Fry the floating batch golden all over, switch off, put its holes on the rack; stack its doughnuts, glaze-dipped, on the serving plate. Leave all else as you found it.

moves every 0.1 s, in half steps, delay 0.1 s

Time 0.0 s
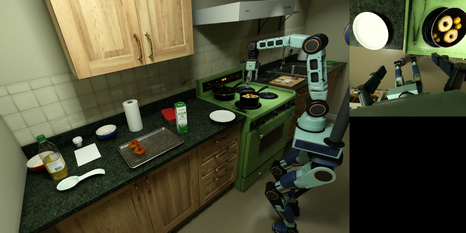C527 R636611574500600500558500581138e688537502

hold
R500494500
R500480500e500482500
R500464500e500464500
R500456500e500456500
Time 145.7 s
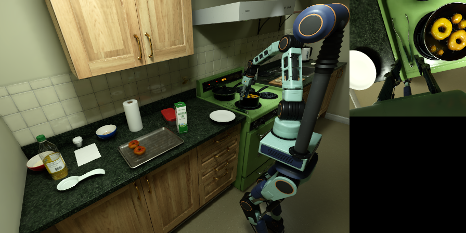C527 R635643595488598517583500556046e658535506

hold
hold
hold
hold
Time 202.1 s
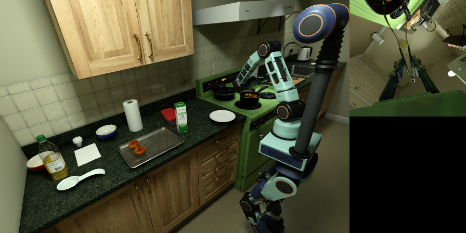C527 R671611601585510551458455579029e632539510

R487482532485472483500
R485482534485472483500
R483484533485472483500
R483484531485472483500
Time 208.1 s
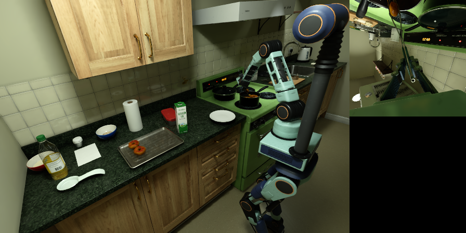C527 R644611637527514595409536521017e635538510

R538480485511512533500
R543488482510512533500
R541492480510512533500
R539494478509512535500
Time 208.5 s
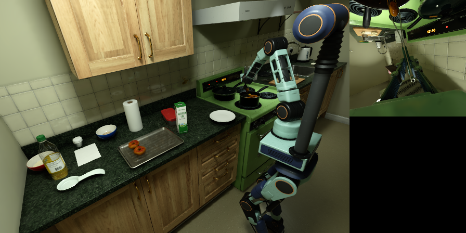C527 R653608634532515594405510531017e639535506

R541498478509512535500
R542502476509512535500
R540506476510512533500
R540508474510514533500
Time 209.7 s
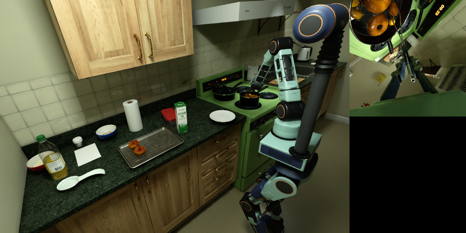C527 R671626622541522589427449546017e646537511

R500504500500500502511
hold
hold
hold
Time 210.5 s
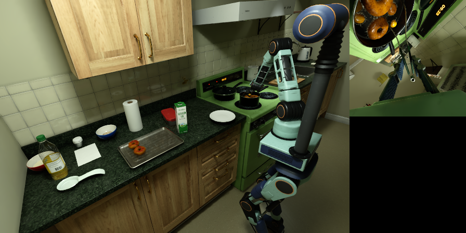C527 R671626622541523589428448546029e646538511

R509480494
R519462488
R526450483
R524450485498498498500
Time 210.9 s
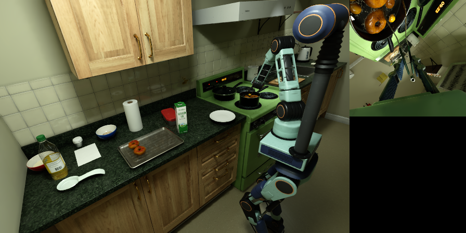C527 R675619620541523589428448546029e648534504

R509448494496496489500
R493450503494494480500
R475460513493490474500
R465470519492488470500
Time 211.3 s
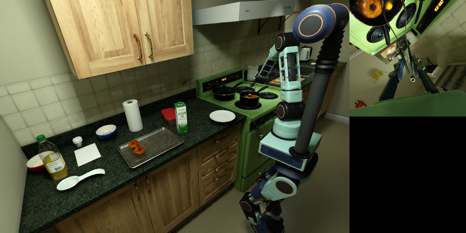C527 R674609620539521590420460544029e647530497

R461474522490490467500
R457476520490490467500
R456482517492488468500
R456486517492488468500
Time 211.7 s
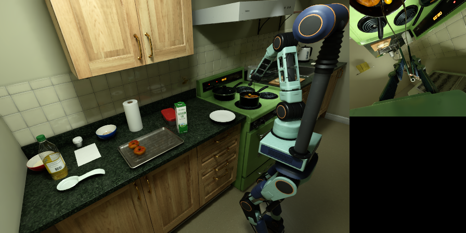C527 R664604624536518592409485539029e644530497

R456494517490488467500
R454500517490488467500e493506513
R454504515490488467500
R456508513490488469500
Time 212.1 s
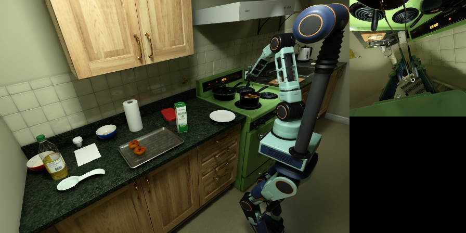C527 R655604628532516593406511531029e641532500

R453512511490488469500
R457514509492488470500
R466512507495490476500
R476510505495494483500
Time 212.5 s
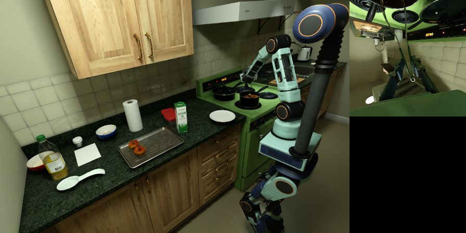C527 R645607630528516595408533522029e638533503

R487506501
R496502501498498498500
hold
hold
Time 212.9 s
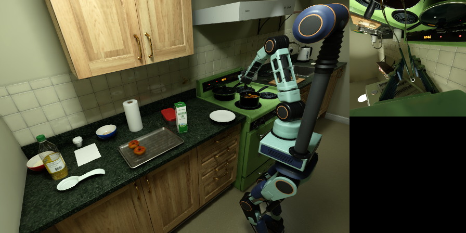C527 R644607631527516595409537520029e637534503

hold
hold
hold
hold
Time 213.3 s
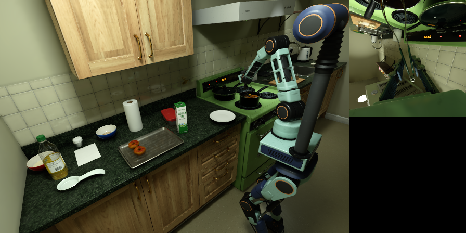C527 R644607631527516595409537520029e637534503

hold
hold
hold
hold
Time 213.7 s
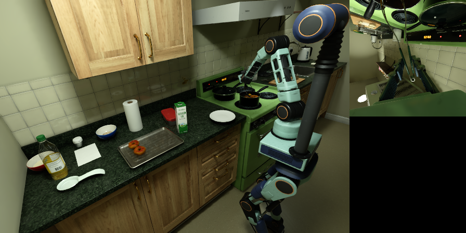C527 R644607631527516595409537520029e637534503

R503504523502506500500
R506512542504510499500
R510532541504510499500
R517546524502506500500
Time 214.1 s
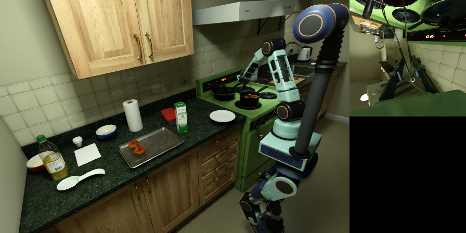C527 R645611637532514594411537526029e635538510

R520550510500502500500
R514546503499500496500
R491538504497500485500
R470530508495500476500
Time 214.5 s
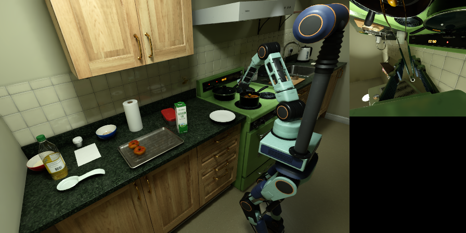C527 R647621639534513593413541526029e633544518

R467522510493500476500
R478516506493500482500
R489510502496500491500
hold
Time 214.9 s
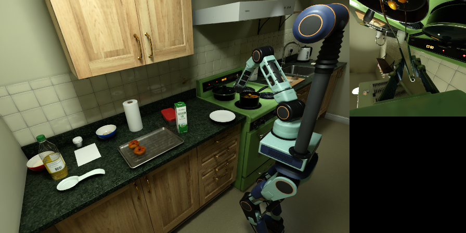C527 R642625640536513593419554524029e628548521

hold
R502498500500500500490
R500500500500500500490
R500500500502500500490
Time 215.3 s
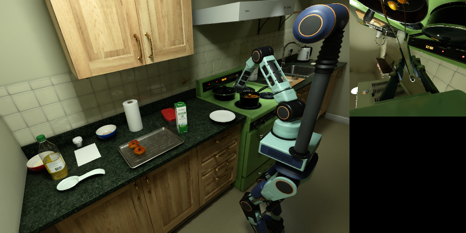C527 R642625640536513592419554524020e628548521

R500500500502500500494
hold
hold
hold
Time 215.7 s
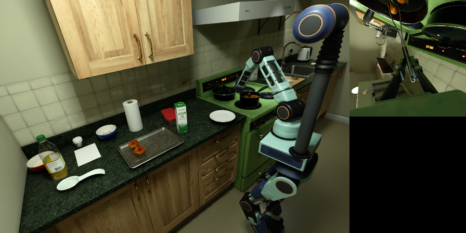C527 R642625640536512593419553524017e628548521

hold
R500496500500500500496
R504476499503502507508
R509452496507506516500
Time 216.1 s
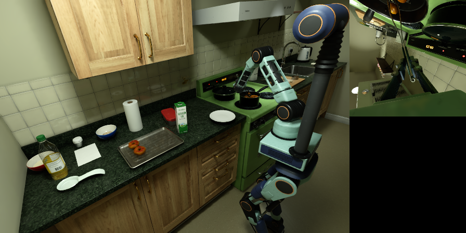C527 R642623640536512592418552525017e628547520

R514438493510508522500
R520436492511510527500
R531452486512512529500
R541470482516512532500
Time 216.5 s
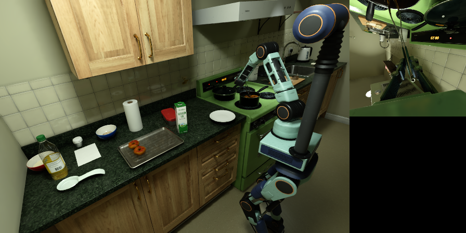C527 R647610638541513590412532535017e632540513

R545486479516512532500
R546490477514512531500
R544494474514512531500
R546496475514512531500
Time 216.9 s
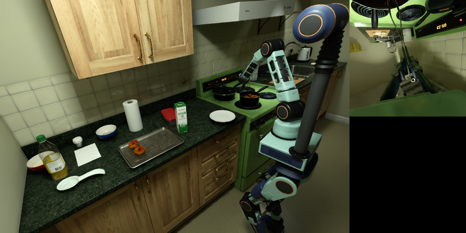C527 R657608633545513588411506545017e636537509

R546500475514514531500
R545502473514514531500
R543508470514512531500
R543512470514512531500
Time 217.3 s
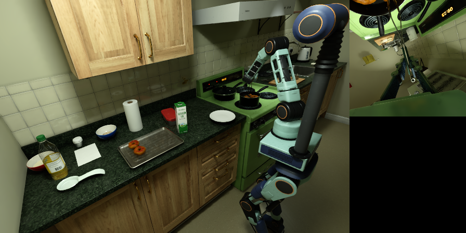C527 R667608627550516585417479552017e640535506

R541516470514512531500
R536526473514512531500
R526546481511510527500e517510518
R515566489508508520500
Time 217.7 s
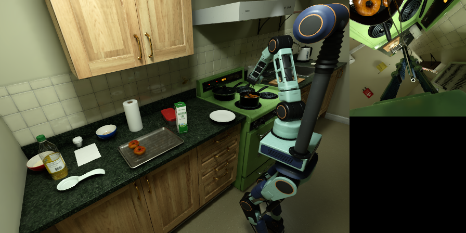C527 R674615622553520583430456556017e644535506

R509566496507506514500
R504552499504504511500
R502530498501502506500
R500510498502500502511
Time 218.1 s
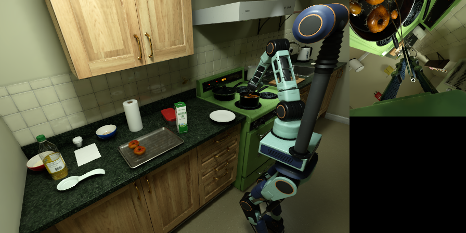C527 R676626621554521582435448556017e644539513

hold
hold
hold
hold
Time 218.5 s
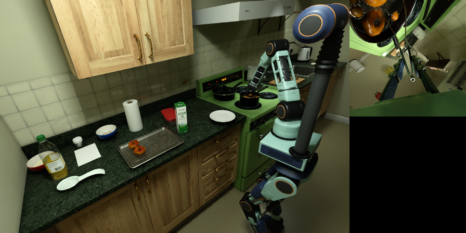C527 R676626621554521582435448556029e644539513

hold
hold
R508482493
R517462485
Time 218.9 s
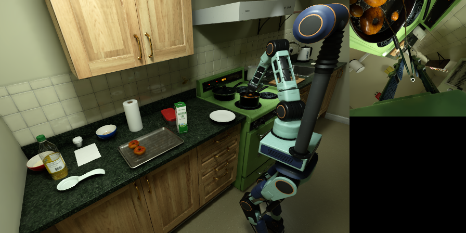C527 R676625621554521582435448556029e644539512

R525450479
R523446480498500500500
R501446486491502492500
R475448495483504484495
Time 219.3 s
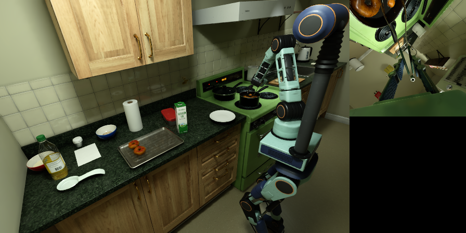C527 R680613616554522581434451557029e645532501

R452456504478506477500
R443466511477506475500
R438474514475506474500
R438476514474506476500
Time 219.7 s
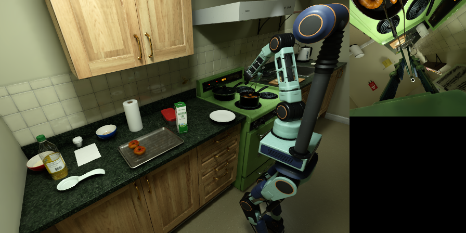C527 R668605618562526574430474567025e639532500

R438480516474506476500
R438484516475506474500
R437490518475504474500
R437492518475504474500
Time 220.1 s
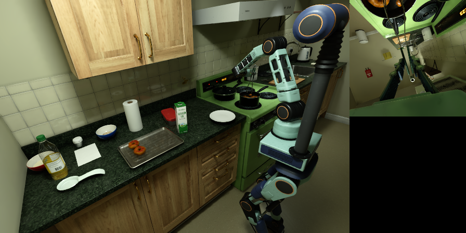C527 R654602621570527566431501573025e632536506

R439494516475506474500e468536546
R439500516475506474500
R443506517477504475500
R441508518477504475500
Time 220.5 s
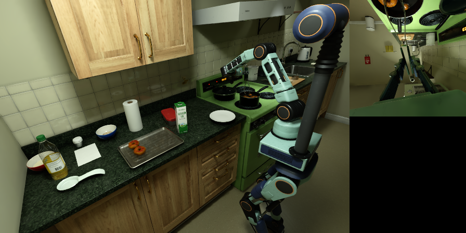C527 R641602625578525557438528573025e624545515

R443510517475504474500
R448514516476504477500
R459514512482504480500
R472510508489502485500
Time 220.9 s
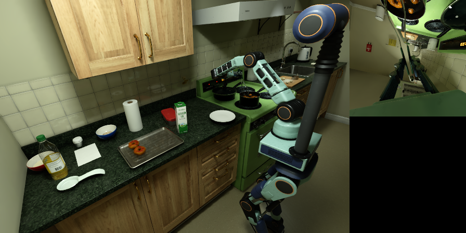C527 R630605628584521550447550568025e615557524

R487504503493500492500
hold
hold
R500500500
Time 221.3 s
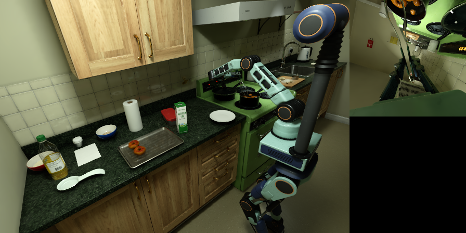C527 R628605628585519549449554567025e613559525

hold
hold
hold
hold
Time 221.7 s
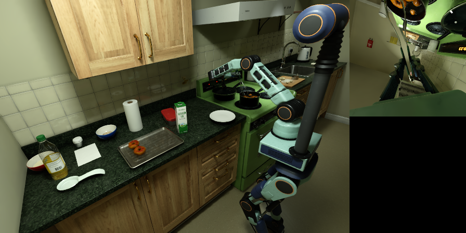C527 R628605628585519549449554567025e613559525

hold
R520508502502494500500
R541518500505486503500
R554528495505482505500
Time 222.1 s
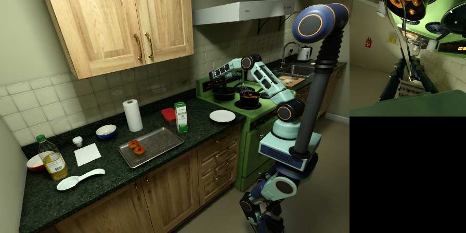C527 R632607628582519554445552565025e616555523

R553538491505482505500
R540548486504490503500
R524552483
R516548483e506508511
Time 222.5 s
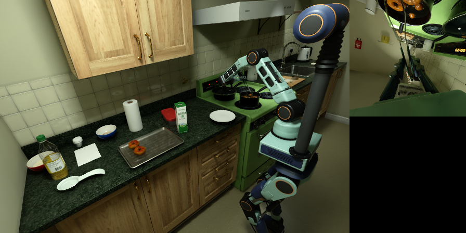C527 R641617626577519561438549562025e620551521

R513540486
R509520494
R501506496
hold
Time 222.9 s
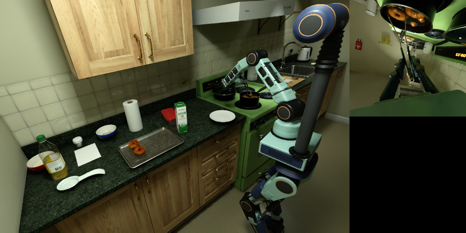C527 R643623624577519561439549562025e621552522

R500500500498500500490
hold
hold
hold
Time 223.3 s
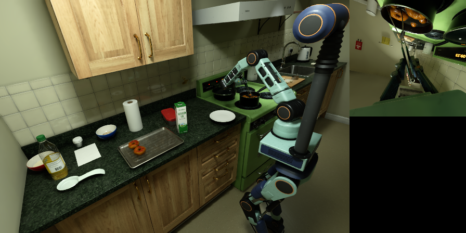C527 R643623624577520561439550561017e621552522

hold
hold
hold
hold
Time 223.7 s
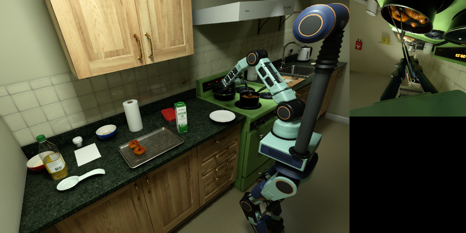C527 R643623624577520561439550561017e621552522

R500488498504500503500
R505468495509502508500
R510448490514502513500
R515436489519504516500
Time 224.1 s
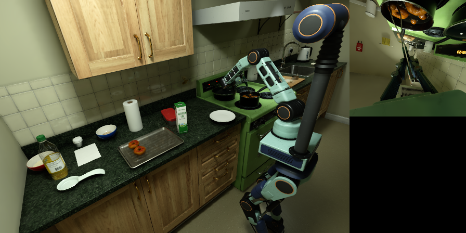C527 R644616623576520561437543565017e623548518

R523444488523506519500
R531464490524506521500
R537482491526506522500
R537490491527506520500
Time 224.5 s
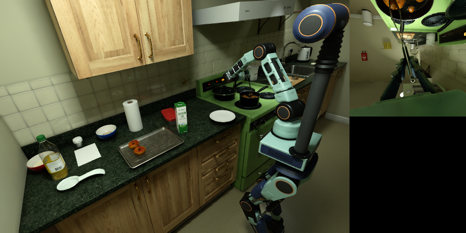C527 R650608621575521562434519573017e627541512

R537494491527506520500
R537498489526506522500
R535502489524506521500
R535506489524504521500
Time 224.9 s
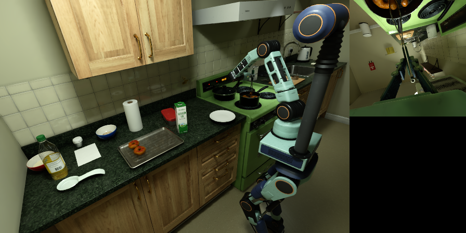C527 R658607618575521563437494577017e631538509

R535508489526506522500
R535510489526506524500
R533520489524506521500
R531528490524504521500
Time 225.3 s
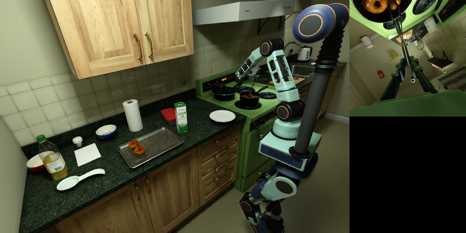C527 R666610616574521564443469576017e634537508

R520542492521504519500e511508515
R512556492516504513500
R505564495512504511500
R503554496509502508500
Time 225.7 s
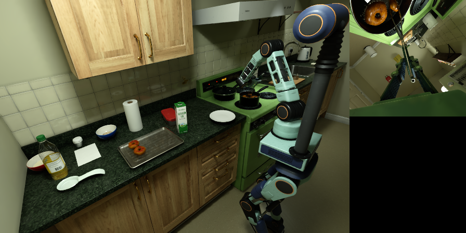C527 R669621615573521565450452572017e634540513

R503536496505500505500
hold
R500502500500500500511
hold
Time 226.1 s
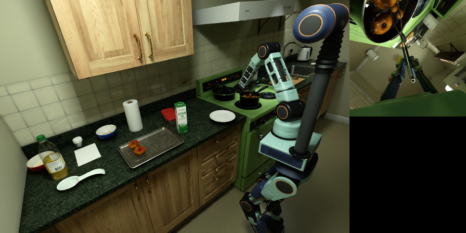C527 R670626614572521566451450571017e634542516

hold
hold
hold
hold
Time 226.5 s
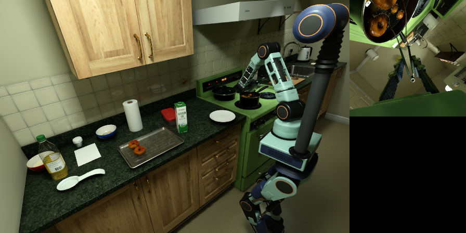C527 R670626614572521566451450571029e634542516

R503490495
R509472486
R517456477
R520446472
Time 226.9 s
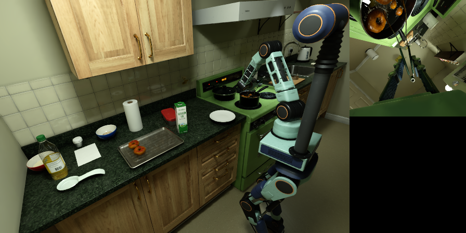C527 R671621612572522566450450571029e635538511

R513446476497496495500
R501452484492488490500
R488458491487480485495
R480468496485476483500
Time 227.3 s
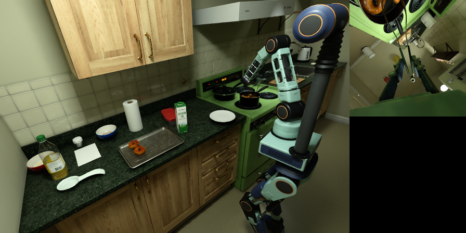C527 R672610608568521571441458569026e638532499

R474474499484476480500
R471478500484476478500
R467478501484474480500
R467480499484474480500
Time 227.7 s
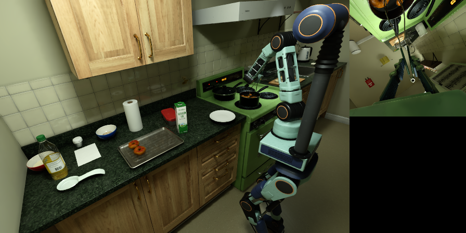C527 R666605608556521580424476560025e640528491

R465482499484474480500
R462486498484474480500
R460488496484474480500
R458490495483474482500
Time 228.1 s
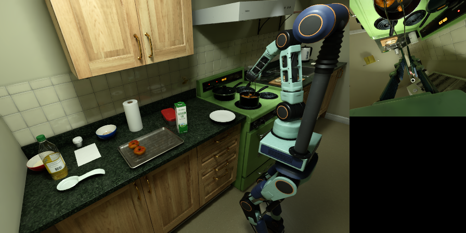C527 R657602607543524587411496545025e642525483

R458492495483474482500
R457494493484474480500
R461496492487478483500
R469498493490482488500
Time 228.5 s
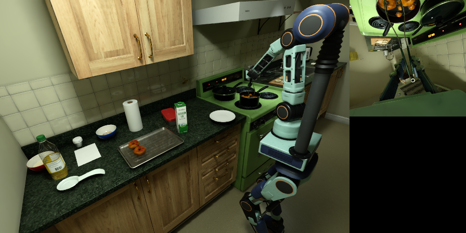C527 R648600605530529591405513527025e643524476

R480500496493488492500
hold
hold
R500500500500500500500
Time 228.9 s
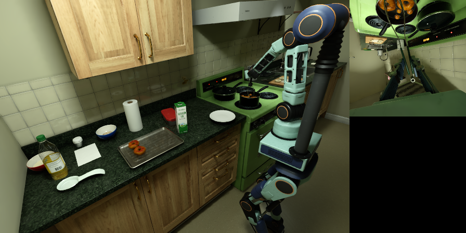C527 R646600605526531591404517522025e644524474

hold
hold
hold
hold
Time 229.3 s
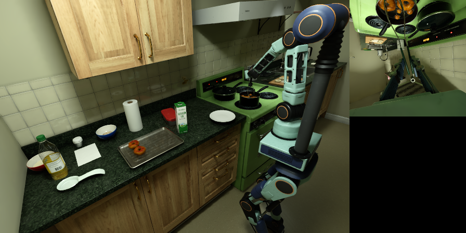C527 R646600605526531591404517522025e644524474

hold
hold
R509498504501506506500
R520498510504514511500
